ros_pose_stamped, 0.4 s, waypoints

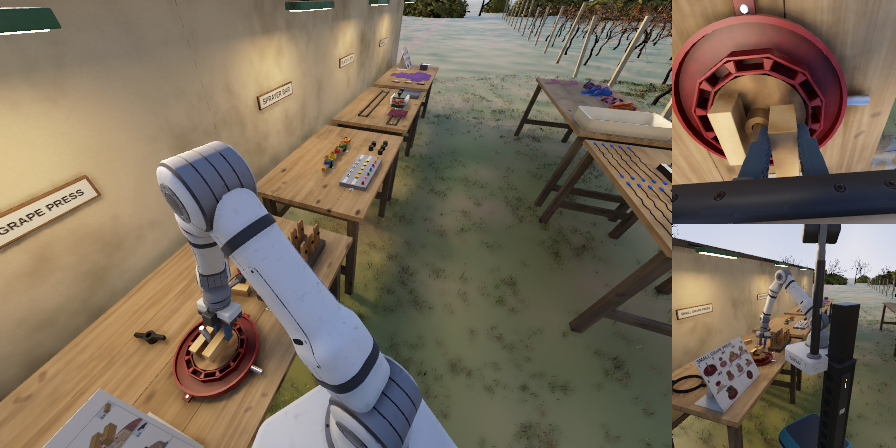R 454 220 113, -16 20 -97, -79 -61 1, 25. Base. Camera -4 108 844, 64 -38 -67, -50 -86 0
pose: {position: {x: 0.4540, y: 0.2205, z: 0.1130}, orientation: {x: -0.891, y: 0.436, z: 0.118, w: 0.055}}
gripper: {position: 0.0250}
base: {forward: 0.0000, left: 0.0000, turn_left: 0.000}

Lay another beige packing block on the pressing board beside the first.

pose: {position: {x: 0.4540, y: 0.2197, z: 0.1060}, orientation: {x: -0.888, y: 0.440, z: 0.117, w: 0.060}}
gripper: {position: 0.0004}
base: {forward: 0.0002, left: 0.0000, turn_left: -0.001}
